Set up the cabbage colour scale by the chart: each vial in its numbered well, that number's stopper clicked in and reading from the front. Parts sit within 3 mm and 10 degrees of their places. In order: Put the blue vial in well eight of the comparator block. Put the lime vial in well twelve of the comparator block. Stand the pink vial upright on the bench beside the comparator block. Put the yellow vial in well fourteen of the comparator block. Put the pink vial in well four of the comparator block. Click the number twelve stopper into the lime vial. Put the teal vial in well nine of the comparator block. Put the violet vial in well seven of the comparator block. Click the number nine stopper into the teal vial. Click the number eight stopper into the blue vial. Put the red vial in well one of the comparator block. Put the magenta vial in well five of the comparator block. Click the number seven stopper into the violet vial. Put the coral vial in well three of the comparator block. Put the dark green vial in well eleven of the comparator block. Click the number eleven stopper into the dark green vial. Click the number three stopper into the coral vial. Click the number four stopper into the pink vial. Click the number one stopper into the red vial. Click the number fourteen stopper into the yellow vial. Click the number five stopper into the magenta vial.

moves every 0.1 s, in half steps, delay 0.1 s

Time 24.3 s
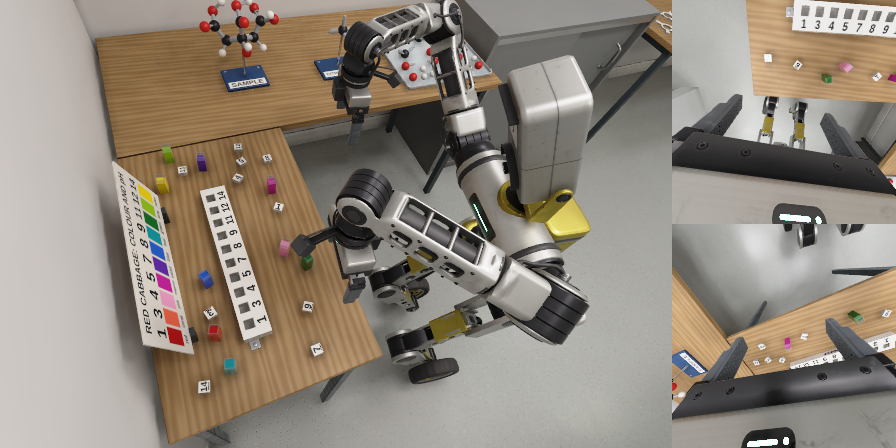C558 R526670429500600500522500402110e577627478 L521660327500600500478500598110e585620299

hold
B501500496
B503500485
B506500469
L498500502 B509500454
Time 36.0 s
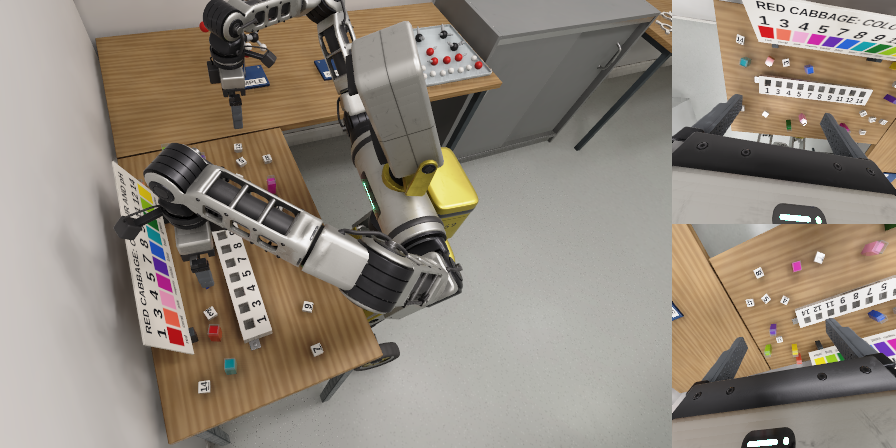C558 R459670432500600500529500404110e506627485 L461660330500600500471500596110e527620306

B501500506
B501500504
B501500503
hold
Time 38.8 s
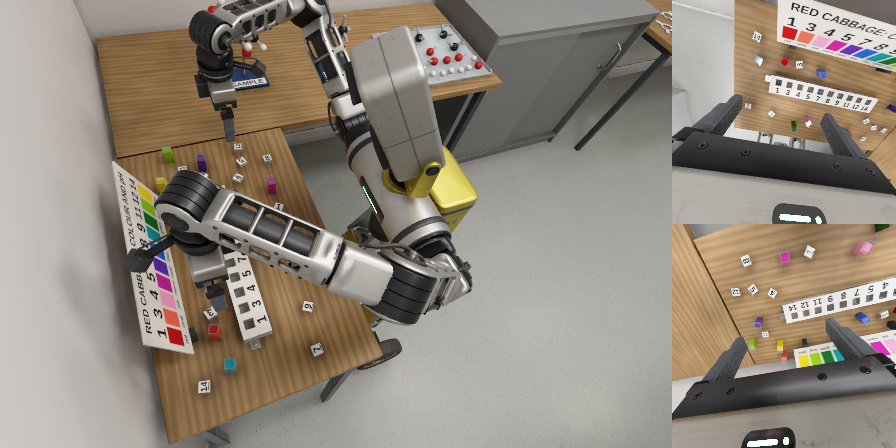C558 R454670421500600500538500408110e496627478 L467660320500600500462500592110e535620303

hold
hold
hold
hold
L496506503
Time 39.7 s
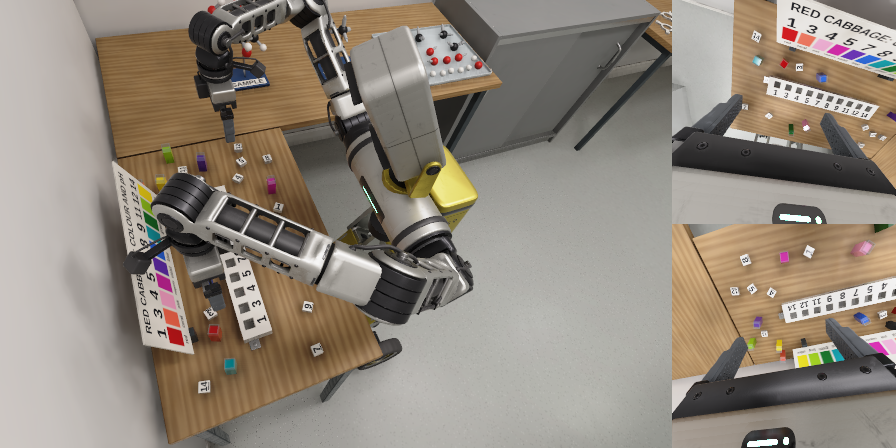C558 R454670421500600500538500407110e496627479 L460671324502600496454504589110e528625303

L453602552494478501500e439564510
L455608562498476500500e437574512
L458608567500476502500e442578515
L466604569503476504500e448580516
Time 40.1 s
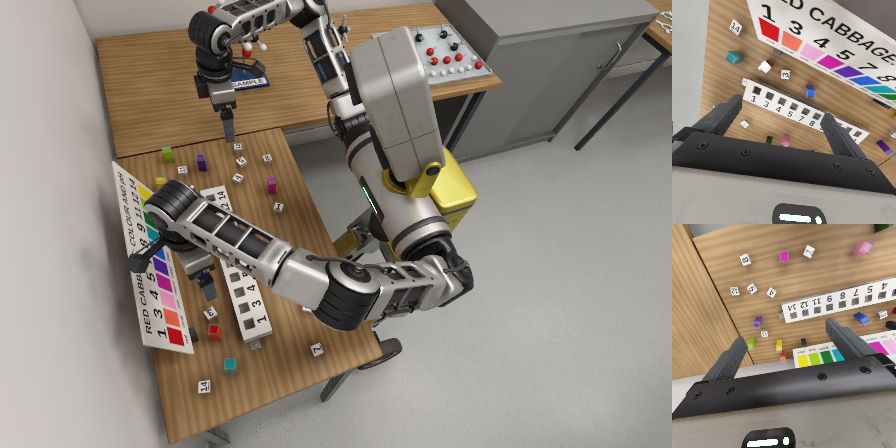C558 R454670421500600500538500407110e496627479 L451693338502600495439505579110e515640306

L474592568505478505500e458576514
L483574558507480505500e469564510
L490554545507486503500e479544510
L495532527504492501500e489528506
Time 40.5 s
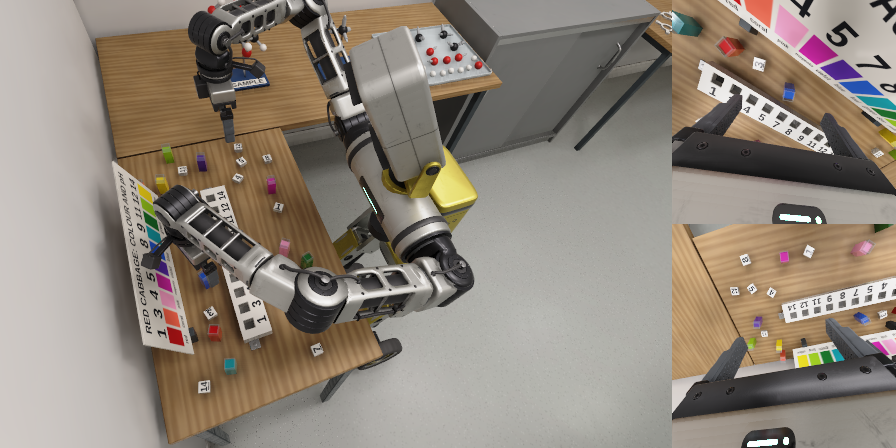C558 R454670421500600500538500407110e496627479 L448707348500600499430501572110e508653309

L498512513
L498502502
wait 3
R500500502
R499498504500504500500
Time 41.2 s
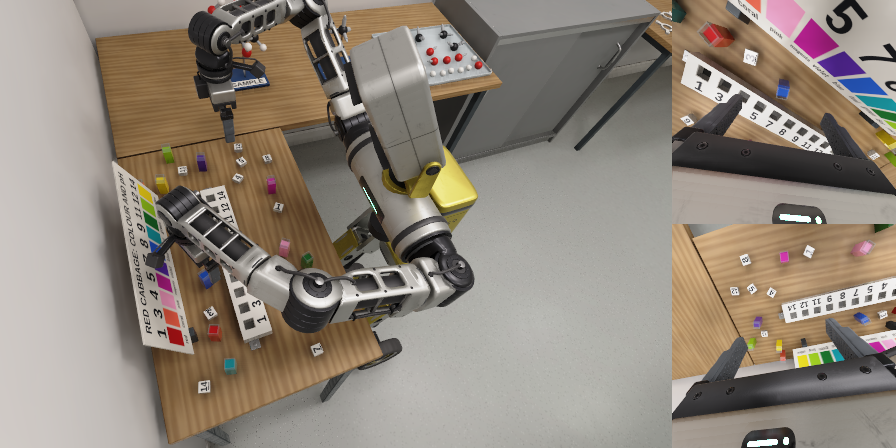C558 R454670421500600500538500407110e496627479 L447709350500600500429500571110e507655310

R496498511498510500500
R495496517498516502500
R492496524498520502500
R491494530496524503500e519502517
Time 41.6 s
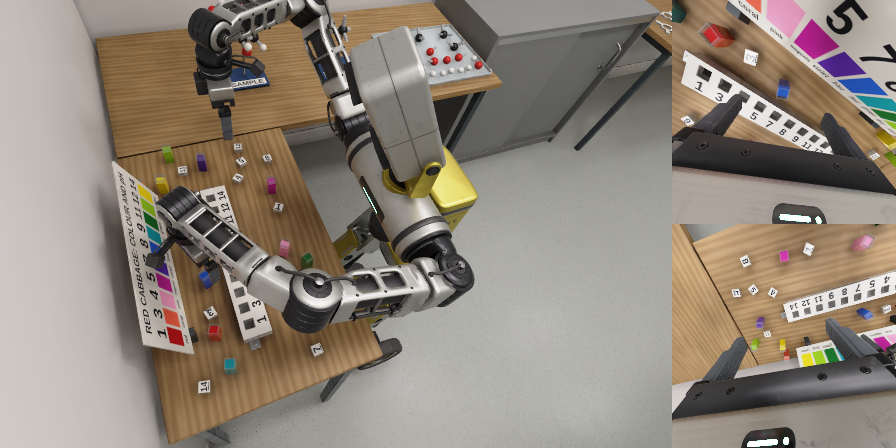C558 R454669424499600500530500405110e498628481 L447708350500600500429500571110e507655310

R491494536494530503500e524504520
R491494540494536503500e525508524
R492496546494540501500e523512526
R491498551492544501500e526516530
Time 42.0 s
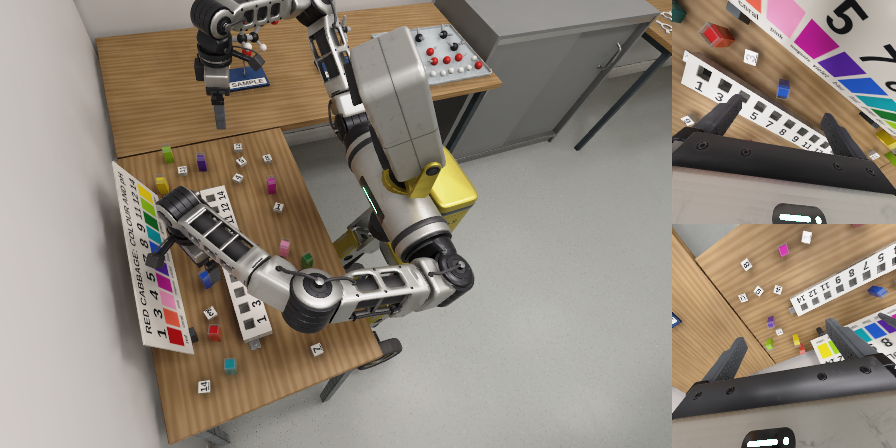C558 R452668432497600496507496400110e503630486 L447708350500600500429500571110e507655310

R492500554490546500500e526520532
R492504556489550498500e526524532
R495508558487554498500e527528534
R495512558487556496500e527532534
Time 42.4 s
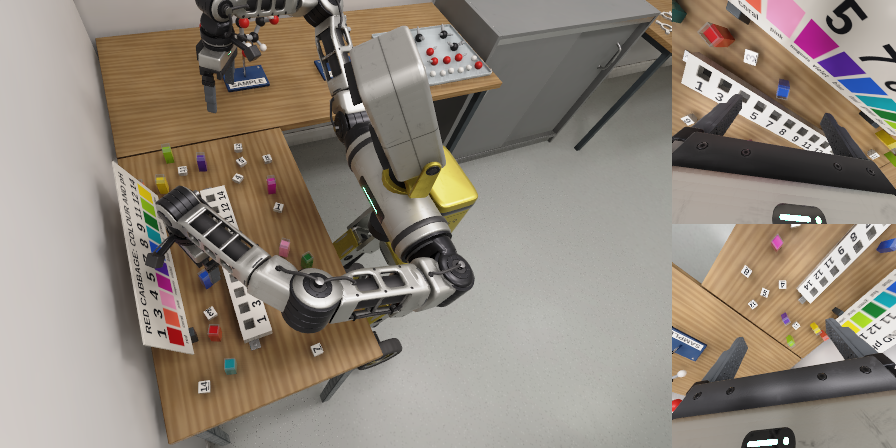C558 R450669445494599489467487407110e508635493 L447708350500600500429500571110e507655310

R497516558485556495500e524536532
R496522554482556491500e522542530
R497526549482558489500e518546529
R498532543483558487500e511548526
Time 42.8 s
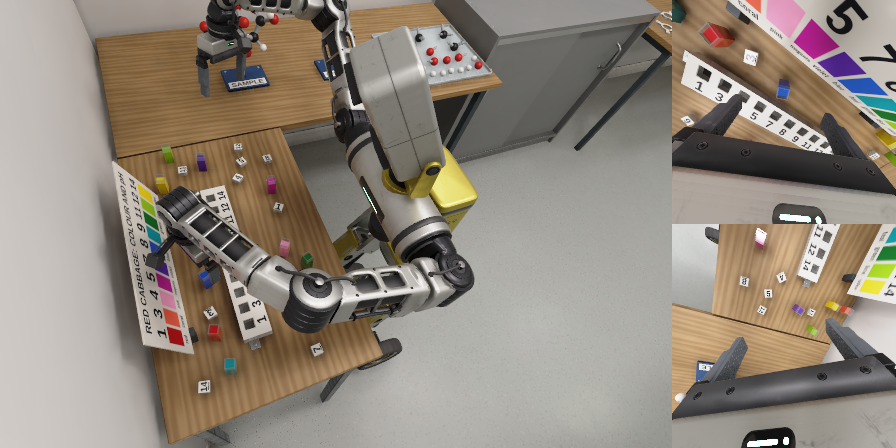C558 R449673455493598480435480427110e513644500 L447709350500600500429500571110e507655310

R496538535483556483500e509550525
R495544527480556481500e502552520
R494546520482554479500e499554516
R492546510483552477500e490556512
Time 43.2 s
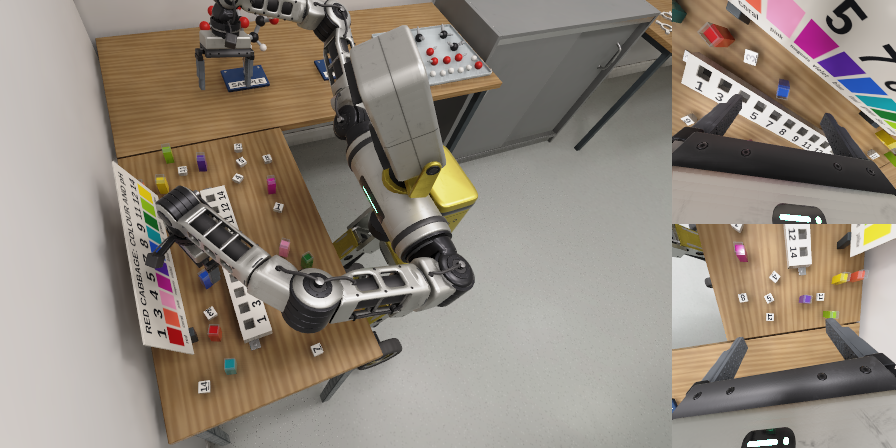C558 R448682463495594468407484467110e514655504 L447709350500600500429500571110e507655310

R490548500485548474500e485556509
R488548490485546474500e478552504
R486544480489544472500e473546499
R485540472492542471500e469542496
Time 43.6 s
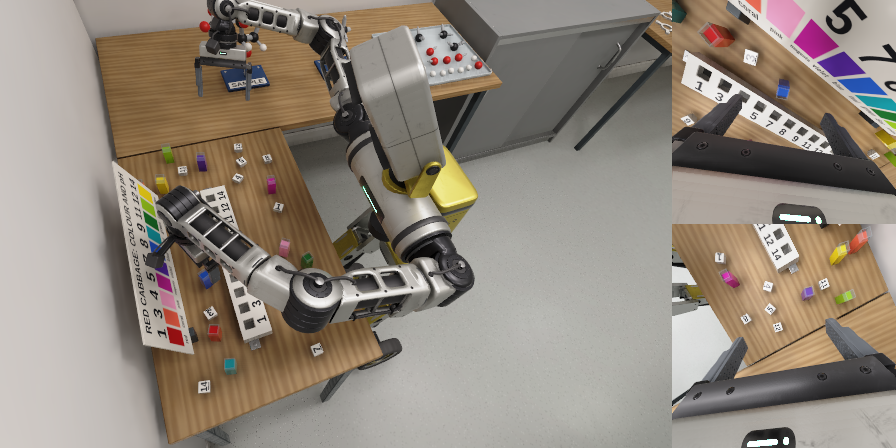C558 R446692461500591458400501502110e510666505 L447708350500600500429500571110e507655310

R483538466494540471500e464536493
R483532463497536472500e463528489
R482528459501534473500
R482522459505534475500
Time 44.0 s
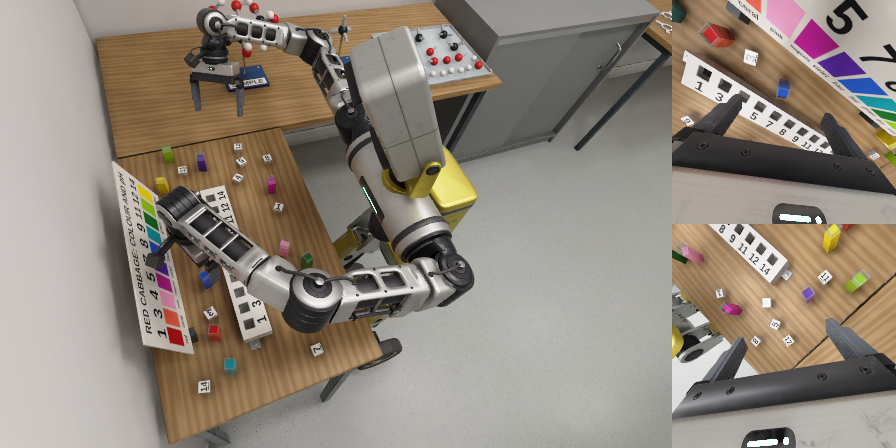C558 R442699453507589456407522529110e502673503 L447708350500600500429500571110e507655310

R484516458508532476500e459508479 Le500500502
R484510458510532480500e461498477
R482504459515534481500e459488475 Le500498500
R483504465517532483500e463486475
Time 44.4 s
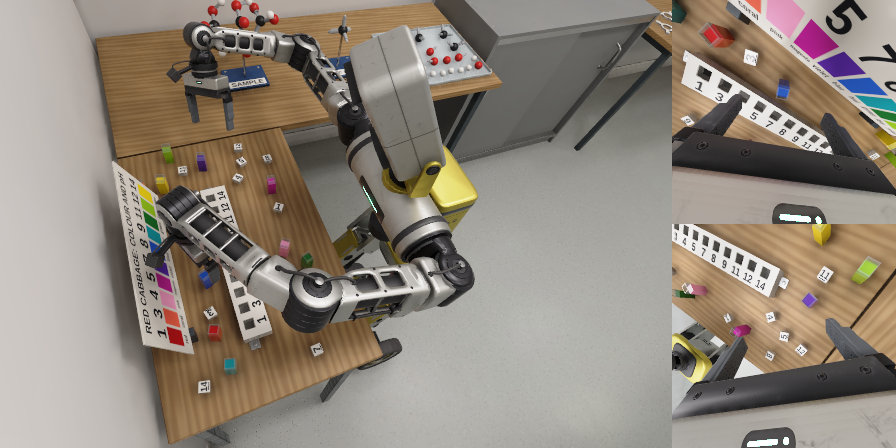C558 R439701445511591459419532549110e493673498 L447708350500600500429500571110e507654310

R485498472518530486500e467480478 Le500498502
R487494476520530488500e471478477
R486488480521530492500e476474478
R485488487521530494500e480468479
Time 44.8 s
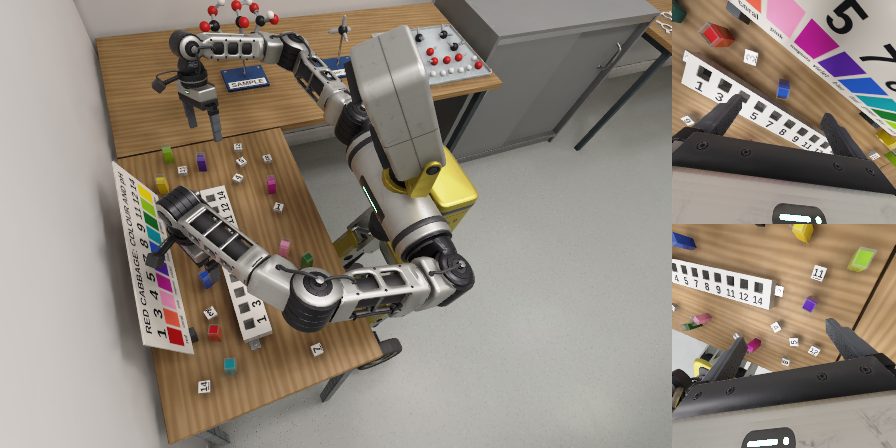C558 R435700439512595471437529572110e487668493 L447708350500600500429500571110e508654310

R486486492520532496500e482468481
R487484494518530499500e489466484
R487482498518528501500e491464483
R488480502518528501500e493468485
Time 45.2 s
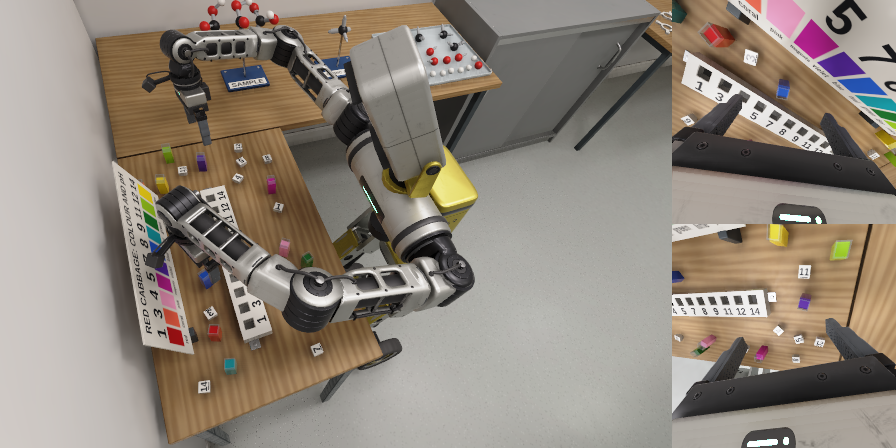C558 R433698438509598481453521586110e484661489 L447709350500600500429500571110e508654310

R491480506517528503500e496472489
R491482508515526503500e498472490
R491484508513522504500e500476492
R491484508511520504500e500476492
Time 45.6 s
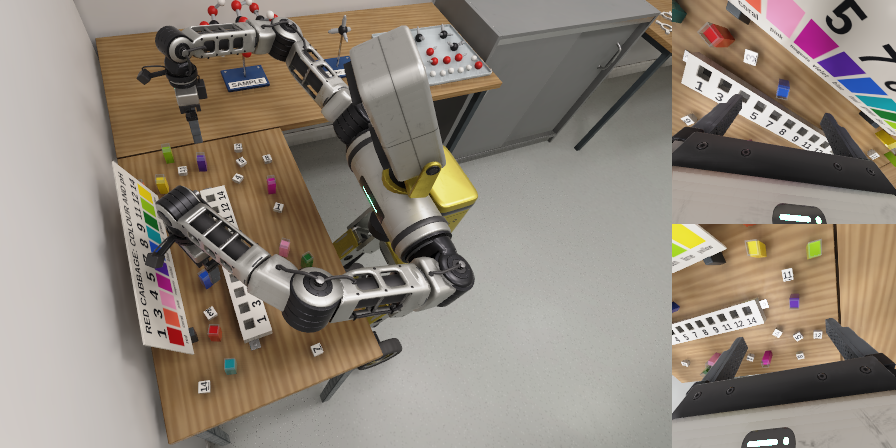C558 R431693439504600492471509595110e483655487 L447708350500600500429500571110e508654310

R494486509509518504500e503482495
R496486509509514504500e503482495
R497490507507510503500e501488496
R496492503504508501500e501490496
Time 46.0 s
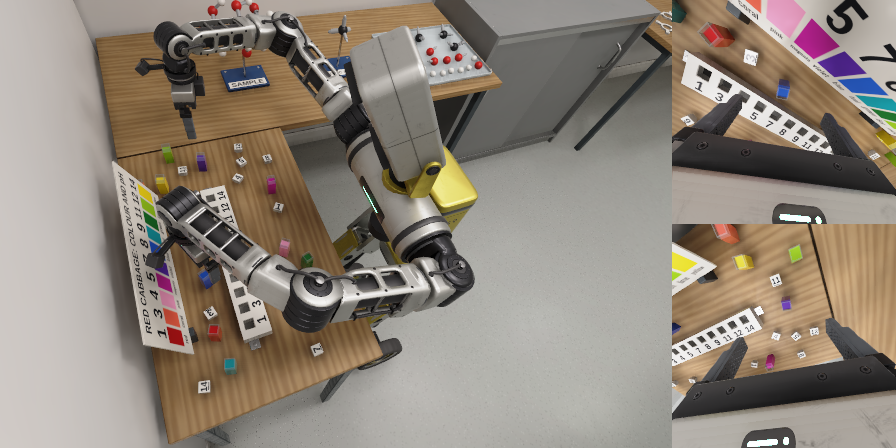C558 R429690441500600499483501599110e484652486 L447709350500600500429500571110e508654310

R498498502
hold
R500500500500500500500
hold
R500500500
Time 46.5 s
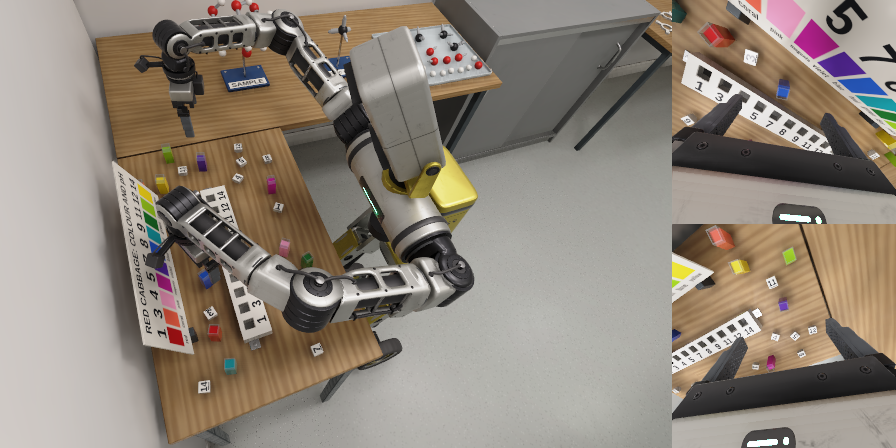C558 R429690441500600500486500599110e484651485 L447708350500600500429500571110e508654310

hold
L500510500
L500522500500498500460
L500540500500498500460
L500552500500500500460
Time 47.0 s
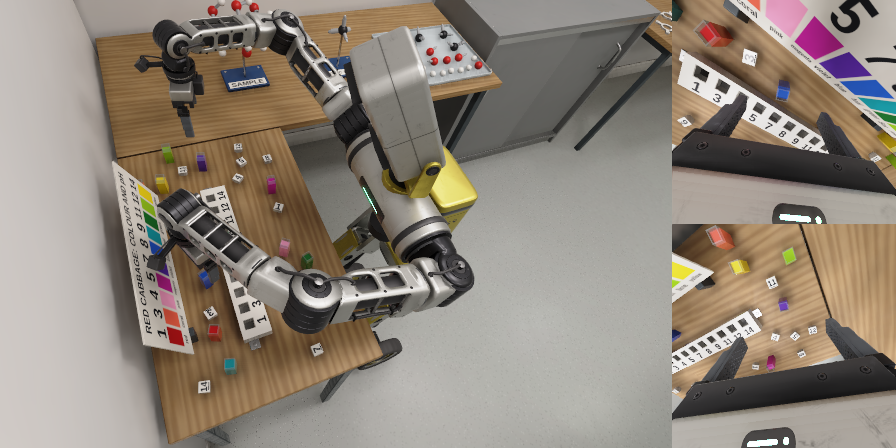C558 R429690441500600500486500599110e484651485 L447714350500600500429500570059e507656309

L502550500500502500472
L500534500
L500516500
hold
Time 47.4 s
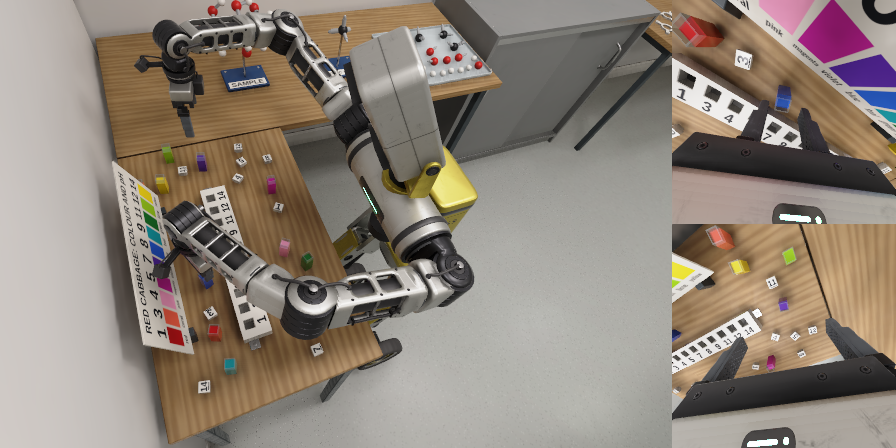C558 R429690441500600500486500599110e484651485 L448721350500600500429500571042e507660309

hold
L500500500
L500504500
R490514502500498500500 L500524498
R474534505500496500460 L501548496500498500500
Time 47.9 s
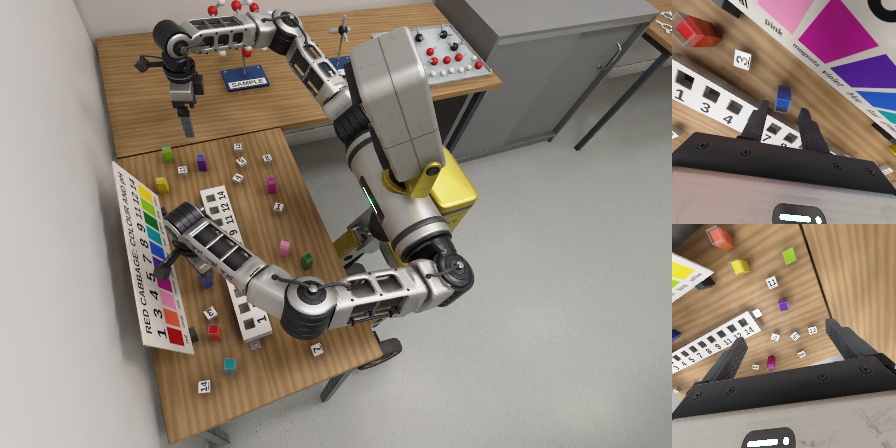C558 R428692442500600500485500599108e484651485 L448724349500600500429500571042e506661308

R447564510500490500460 L501548496
R426590516500486500460 L499532496500500500476
R414606520500484502472 L498514498
R414606520500482502500 L500506500
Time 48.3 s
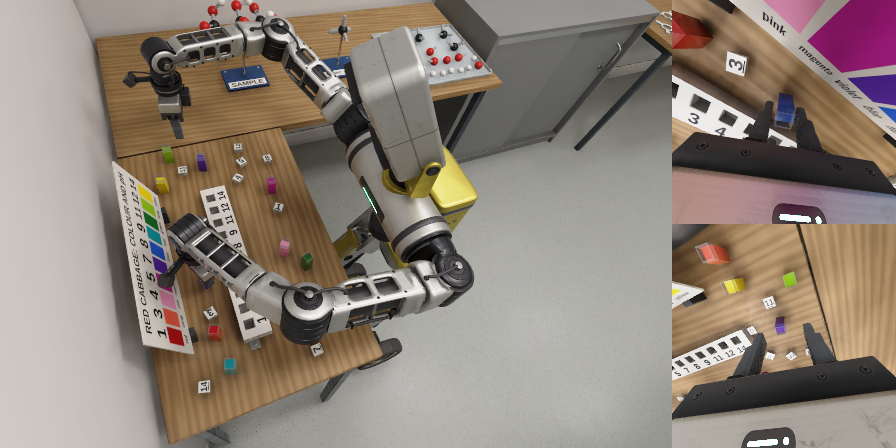C558 R415708444500600500476500597042e477655480 L448730349500600500429500570021e506665308

R432582515500486502500 L500504500
R455554509500492502500
R478526504500496502500e489504484 L500498502
R492510501 L503486506500502500500
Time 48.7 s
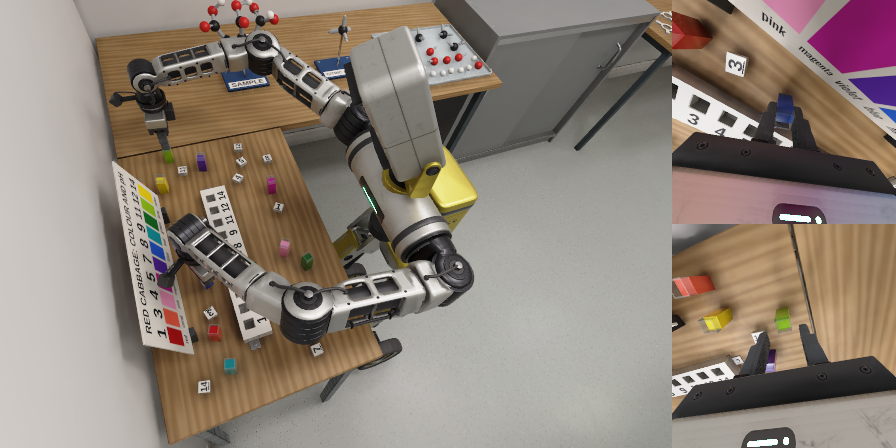C558 R404721447500600500469500595042e471659473 L448730349500600500429500570022e506665308

L508458521500510500500
L513434536500518500500
L521444557500528500500
L528472572500536500500
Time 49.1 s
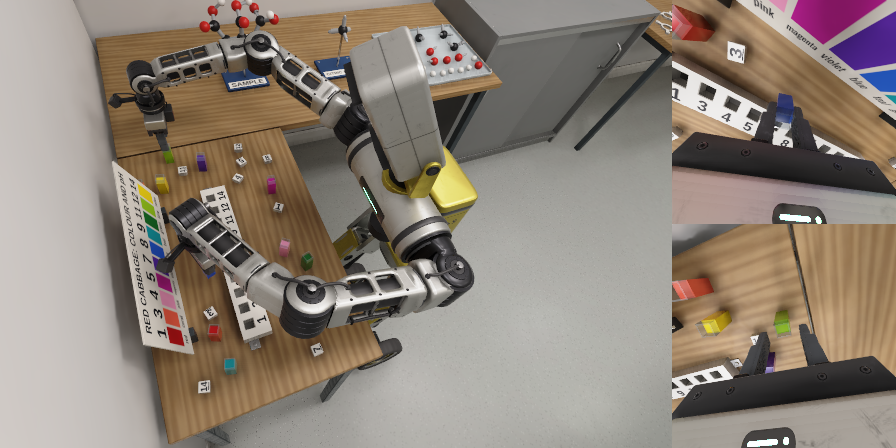C558 R404721447500600500469500595042e471659473 L450719356500600500438500579022e506659311

L530490574500538500500
L527498566500534500500
L519506549500524500500
L512514530502514500500
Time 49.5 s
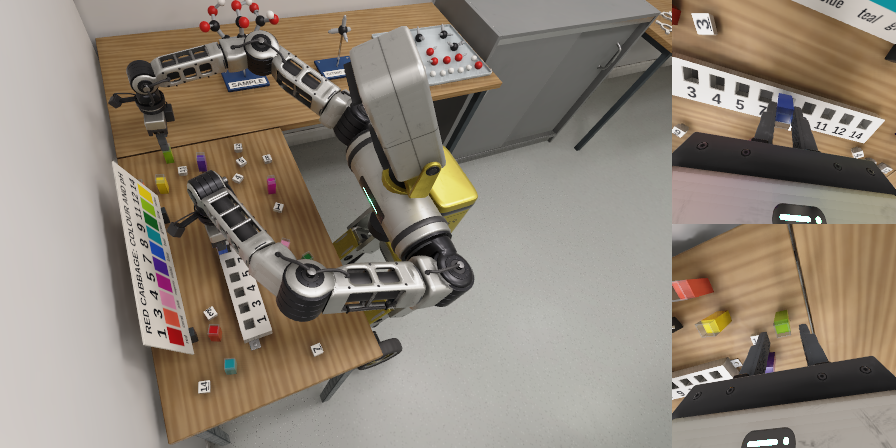C558 R404721447500600500469500595042e471659473 L456719370500600499459500591022e505659317

L505512513502508500500
L501506504
hold
hold
R502528498 L499506496
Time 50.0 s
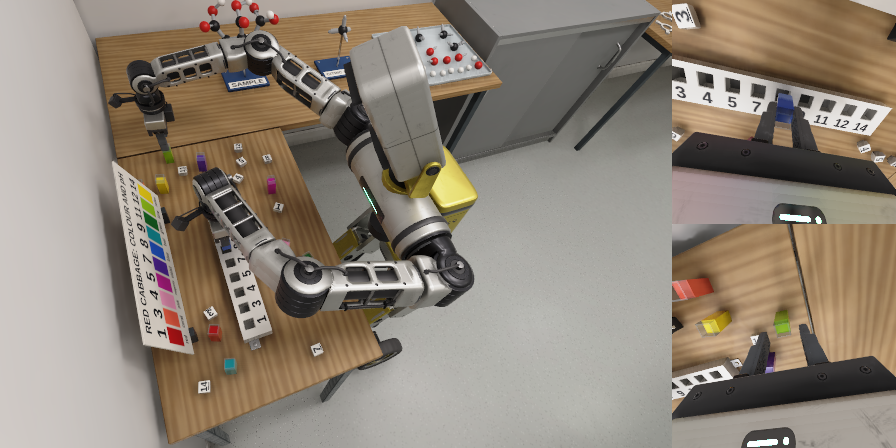C558 R404721447500600500469500595042e471659473 L456720372500600500462500592022e504660318

R502552498 L499514494
R502550498 L499524496
R500530498500500500476 L500530498
R500514500 L500528500
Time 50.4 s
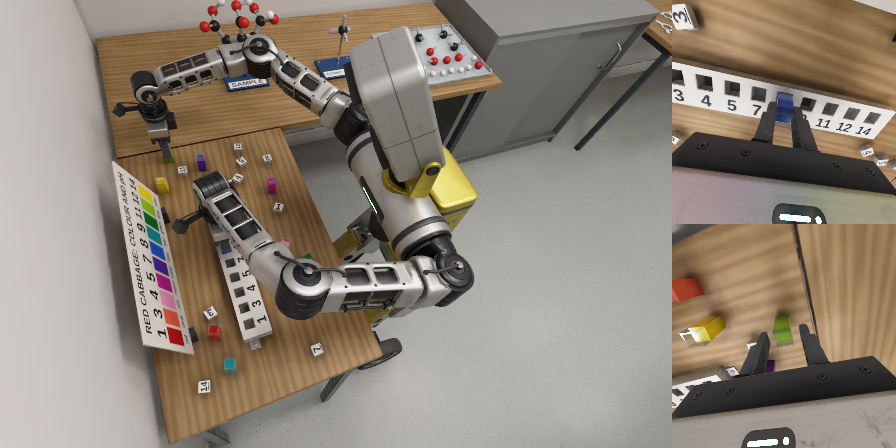C558 R404729446500600500469500595041e470662473 L456724371500600500462500592022e504662317

L500522500
L500514500
L500508500500500500510
R500496500 L498502500500500500509
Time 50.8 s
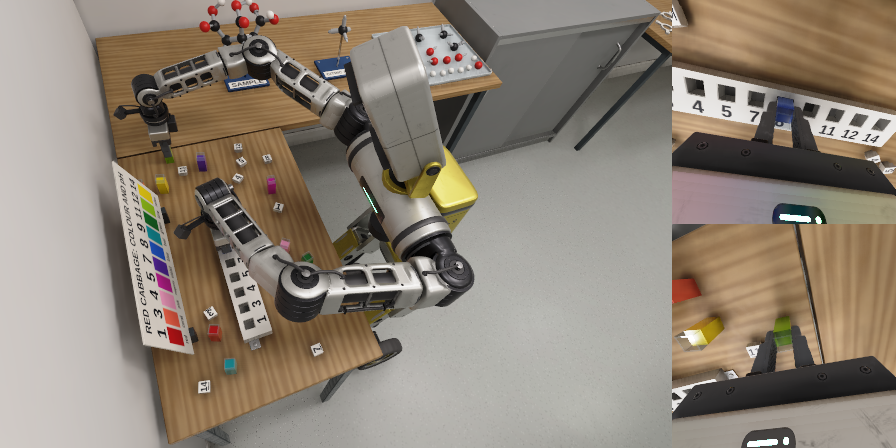C558 R404730446500600500469500595022e470662473 L456728371500600500462500592022e504664317

R502486498500502500500 L498500500
R512458488500512500500 L500490500
R525438473500526500500e513484514 L502480500
R547450446500550500500 L502460500
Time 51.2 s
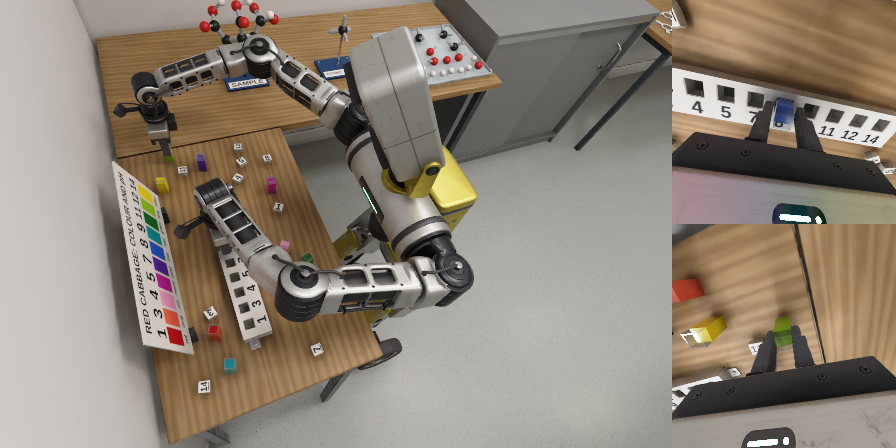C558 R406724444500600500475500597022e472660475 L456727371500600500462500592031e504663317

R565478425500570498500 L502446500500498500512
R579494412500584498500 L511456502500490500500
R584498405500590498500 L527482501500480498500
R585500402498592498500e497476486 L556496504500462500500
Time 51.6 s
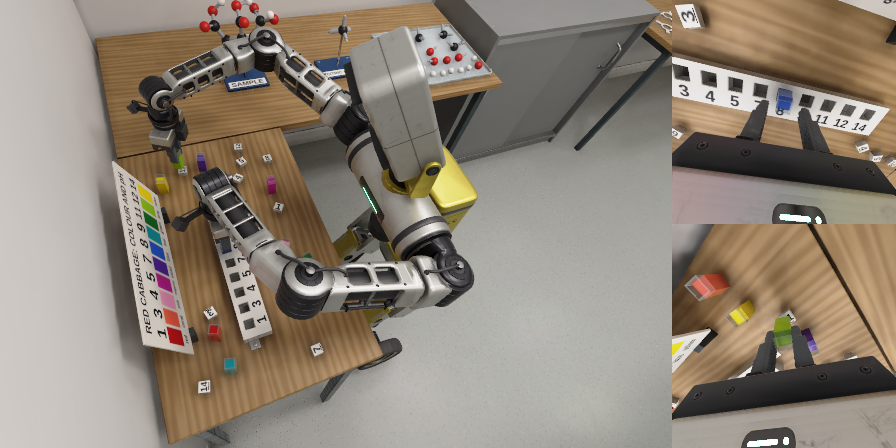C558 R422719426500600501534500594022e474657476 L459718371500600500455500589043e505658316

R585500402498592498500 L581500507500444500500
R582500407500590498500 L599500508500430500500
R573502415500582498500 L605500509500422498500e523460471
R555504437500562498500 L603500507500424498500
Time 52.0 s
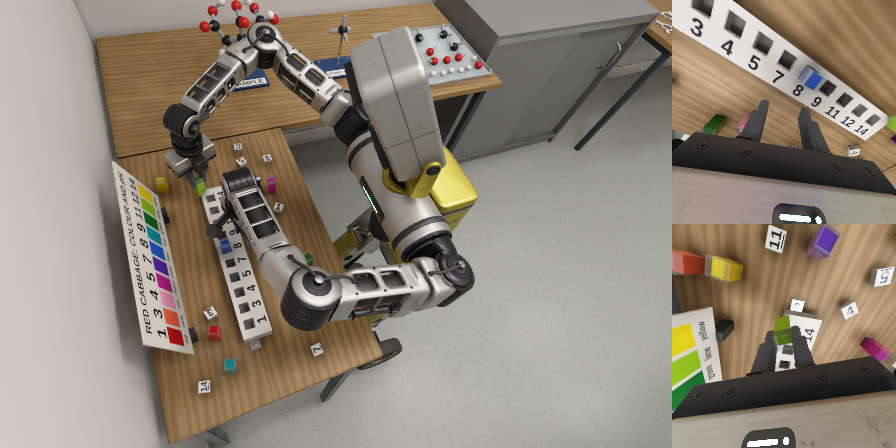C558 R439720406500600500583500555022e471652470 L478718373500600500419500559043e509652308

R537504460500540500500 L593502507500432498500
R517504481500522500500 L566510506500450500500
L540514505500470500500
L519512503500486498500
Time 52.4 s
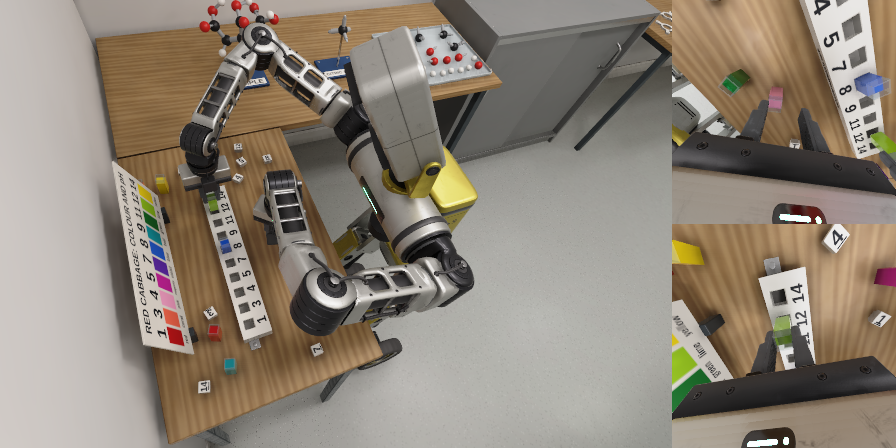C558 R444720401500600500592500538022e470650466 L493719374499600500404499527043e512647307

hold
hold
R500500500
L500504500
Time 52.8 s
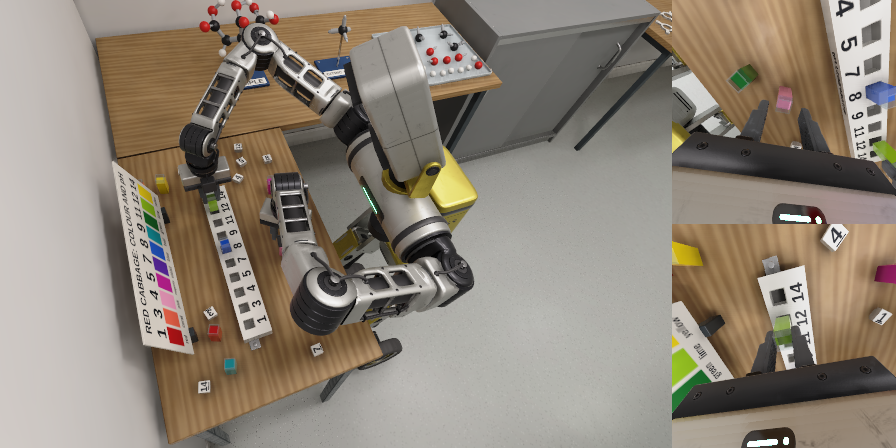C558 R444720401500600500592500538022e470650466 L494720374500600500403500524043e512647307

R502506498 L500526500
R503514495 L500550500
R501524496 L500546500
R500530498 L500528500500498502475
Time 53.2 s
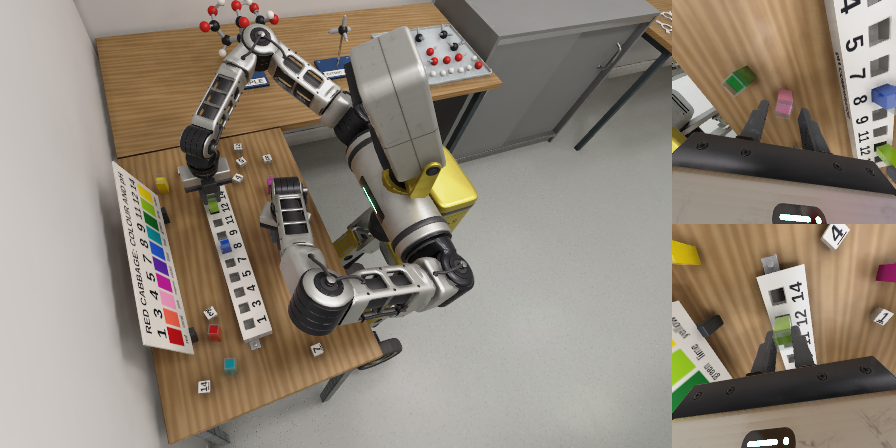C558 R445722400500600501592500538022e470651466 L494727374501600500403501524043e510650308

R500528500 L500514502
R502522500498500500500 L500506502500500500500
R500514500
R500506500500500500513
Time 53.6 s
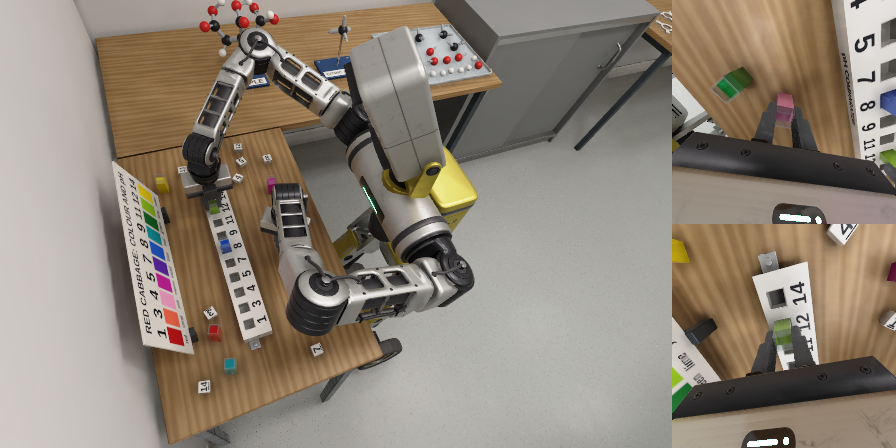C558 R445727400500600500592500538022e469653465 L494729374500600500403500523022e509651308

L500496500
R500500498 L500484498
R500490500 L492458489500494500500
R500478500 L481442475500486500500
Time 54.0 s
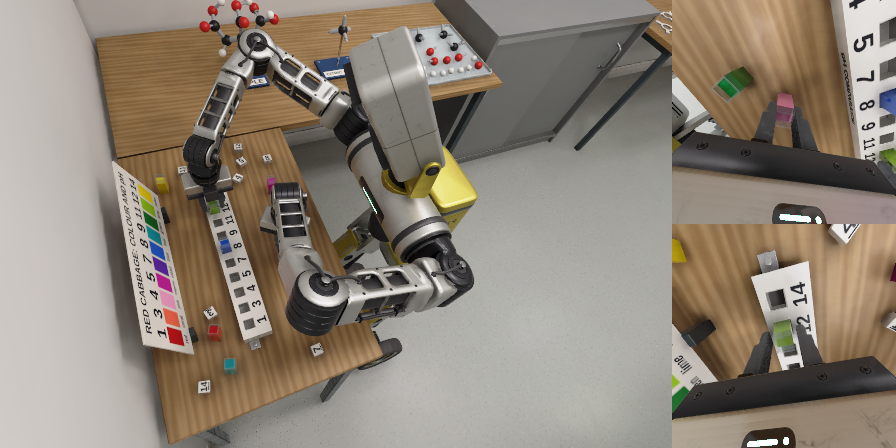C558 R445728400500600500592500538035e469653465 L494727374500600500403500523022e511649307

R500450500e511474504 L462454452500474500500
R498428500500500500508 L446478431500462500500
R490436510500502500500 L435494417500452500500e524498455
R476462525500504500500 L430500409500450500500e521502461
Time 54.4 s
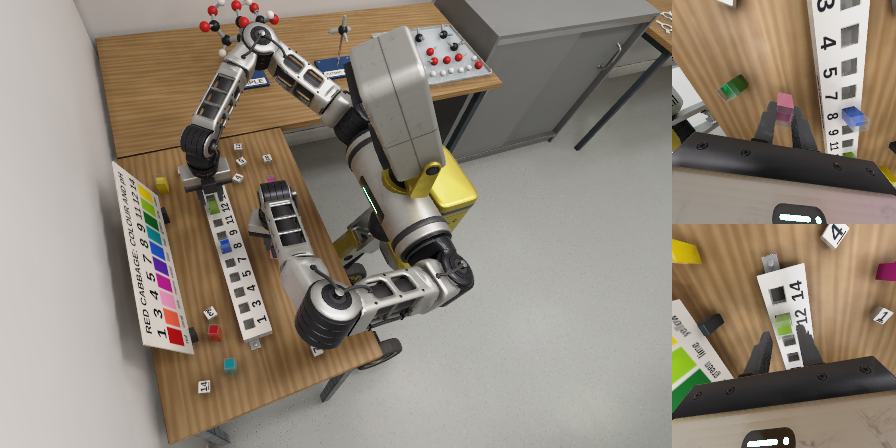C558 R444715401500600500593500538043e471648467 L483719360500600500400500496022e515647298

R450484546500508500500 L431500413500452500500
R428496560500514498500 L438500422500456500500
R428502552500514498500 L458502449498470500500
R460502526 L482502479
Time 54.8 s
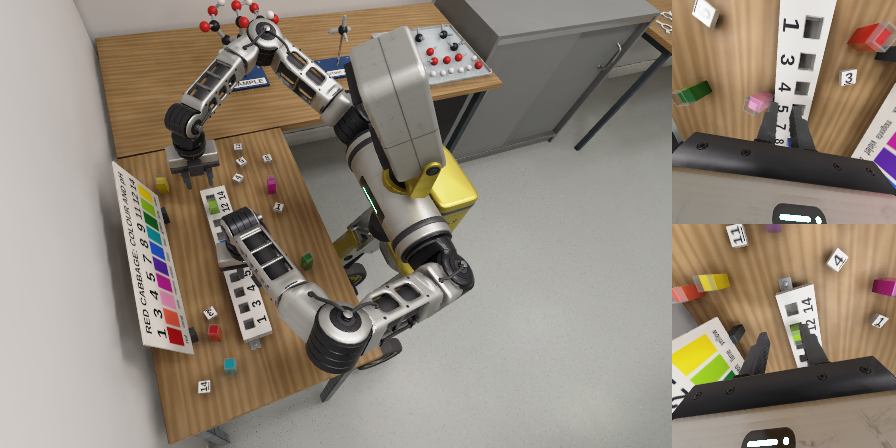C558 R431713411501600500595499530043e472650470 L471719344501600500406501466018e518649292

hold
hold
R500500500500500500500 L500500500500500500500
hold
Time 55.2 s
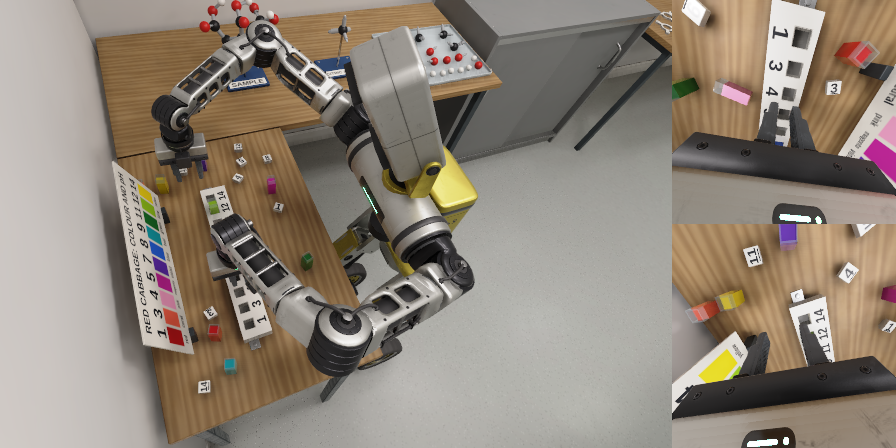C558 R430713412501600500596500530043e472651470 L470719344500600500406500465018e518649293

L504502501498510498500
L511506504494522499520
L524510508486544499500
L533514512477564498500
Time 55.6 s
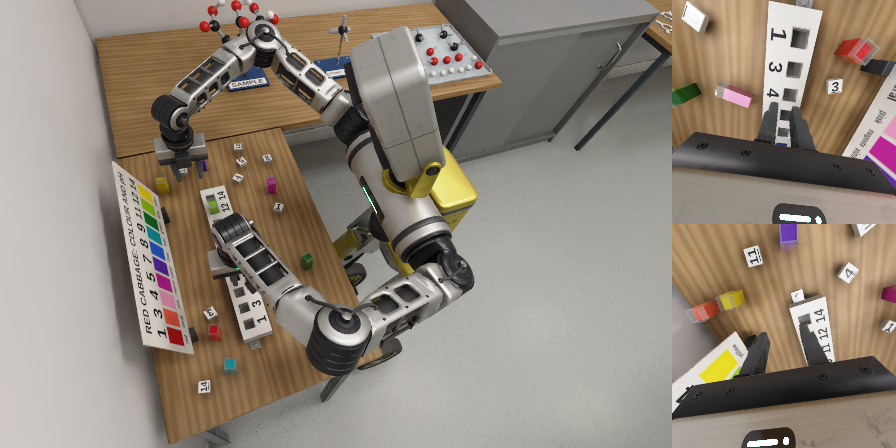C558 R430713412501600500596499529043e472651470 L472720344501600496403500476037e517649294

L539516515472582501500
L541518515468590504500
L540516517469594510500e495476529
L537516522472594513500e499472527
